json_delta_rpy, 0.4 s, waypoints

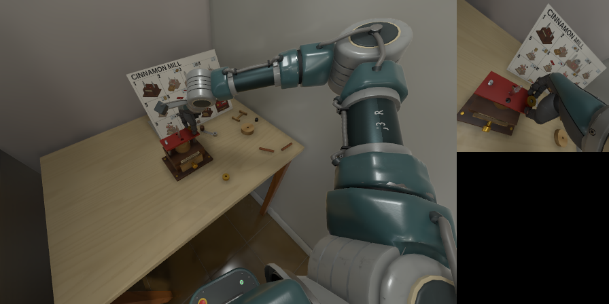R 593 -89 145, 0 0 -100, 99 17 0, 28, tips 15 26 124, 24 69 126, 5 69 125, -10 42 57, -22 41 51. Base. Camera 124 -34 553, 59 -25 -77, -40 -92 0

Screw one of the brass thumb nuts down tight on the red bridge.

{"arm": {"position": {"x": 1.6, "y": -0.9, "z": -0.6}, "rotation": {"roll": 0.1, "pitch": 0.2, "yaw": 34.8}, "grip": 0.37, "thumb": {"thumb_x": 0.1, "thumb_y": -4.6, "thumb_z": 0.0}, "index": {"index_x": 0.0, "index_y": 2.8, "index_z": -0.3}, "middle": {"middle_x": 1.0, "middle_y": 4.0, "middle_z": 0.0}, "ring": {"ring_x": 0.0, "ring_y": -1.4, "ring_z": 6.8}, "little": {"little_x": 1.0, "little_y": -2.0, "little_z": 6.0}}}
